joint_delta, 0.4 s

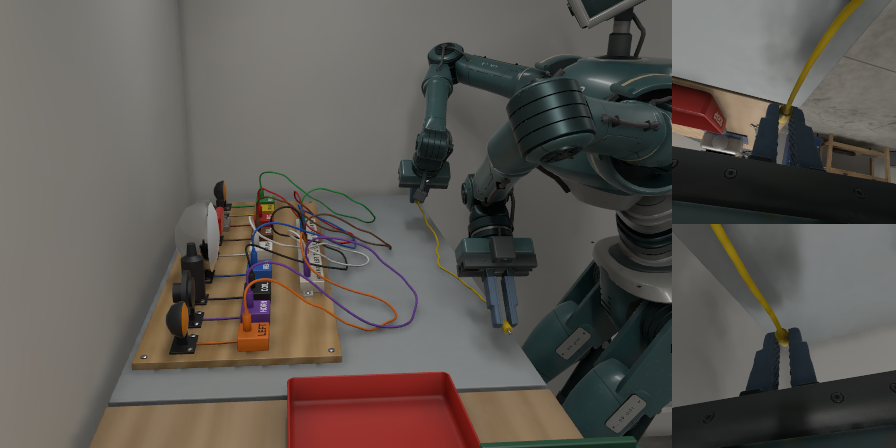R joints 107 48 -131 131 -110 103 -9, 335 -334 59, 6 -67 -74, 100 4 4, 11. L joints 108 45 -134 137 -101 102 7, 275 323 56, -5 67 -74, -99 -11 -3, 12. Torso joints 352. Base. Camera 514 1242 494, 1 -95 -30, -100 -1 0

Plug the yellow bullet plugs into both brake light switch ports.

R588612585445576428470489 L558493660470627450599489 T501 B500500500
